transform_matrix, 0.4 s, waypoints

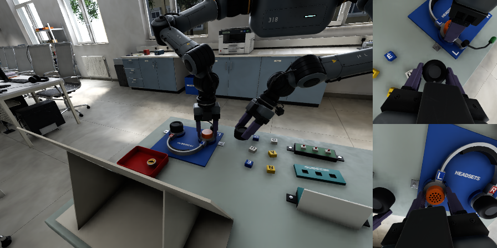R 428 -306 42, 0 0 -100, 23 -97 0, 54. L 410 -170 51, 20 -54 -82, -94 -35 0, 58. Base. Camera 992 -205 412, -83 -27 -49, -26 96 -8
right matrix: 0.973 0.229 0.001 0.428 0.229 -0.973 -0.001 -0.306 0.001 0.001 -1.000 0.042; gripper: 0.054
left matrix: 0.289 -0.936 0.199 0.410 -0.768 -0.351 -0.536 -0.170 0.572 0.002 -0.820 0.051; gripper: 0.058
base: 0.000 0.000 0.000

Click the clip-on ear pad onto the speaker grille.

right matrix: 0.413 0.911 0.001 0.428 0.911 -0.413 -0.001 -0.306 0.000 0.001 -1.000 0.042
left gripper: 0.048
base: 0.000 0.000 0.001
